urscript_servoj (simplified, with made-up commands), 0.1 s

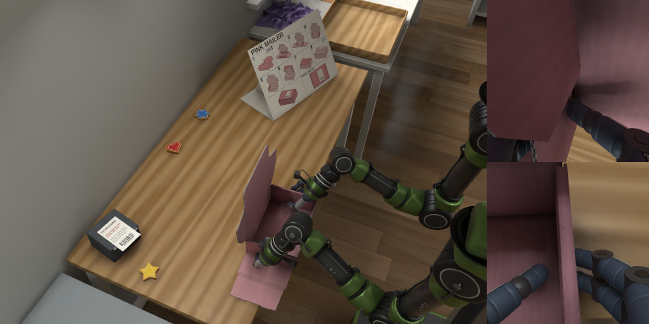R joints -7 0 117 33 -84 85, 563 -119 818, 58 -6 -81, 6 -99 11, 19, tips 0 -26 142, 12 11 146, -12 9 146. L joints -14 7 110 -28 -95 -77, 583 118 803, 45 -31 -84, 12 95 -28, 0, tips 0 7 143, 12 -8 147, -12 -7 145. Torso joints 515. Base. Camera 291 892 2156, 27 -61 -75, -91 -41 0
right: servoj([-0.1257, 0.0038, 2.0503, 0.5716, -1.4735, 1.4920])
right: rq_move(217)
right: set_thumb([0.000, -0.026, 0.142])
right: set_index([0.012, 0.011, 0.146])
right: set_middle([-0.012, 0.009, 0.146])
left: servoj([-0.2512, 0.1241, 1.9142, -0.4903, -1.6617, -1.3412])
left: rq_move(255)
left: set_thumb([0.000, 0.007, 0.143])
left: set_index([0.012, -0.008, 0.147])
left: set_middle([-0.012, -0.007, 0.145])
set_torso([0.515])
set_base([0.000, 0.000, 0.0000])

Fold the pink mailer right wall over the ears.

right: servoj([-0.1107, 0.0301, 2.0597, 0.6107, -1.5186, 1.5293])
right: rq_move(166)
right: set_thumb([0.000, -0.032, 0.145])
right: set_index([0.012, 0.032, 0.145])
right: set_middle([-0.012, 0.032, 0.145])
left: servoj([-0.2551, 0.1217, 1.8969, -0.4887, -1.6542, -1.3410])
left: set_thumb([0.000, -0.010, 0.135])
left: set_index([0.012, 0.012, 0.137])
left: set_middle([-0.012, 0.007, 0.139])
set_base([0.000, 0.000, -0.0003])
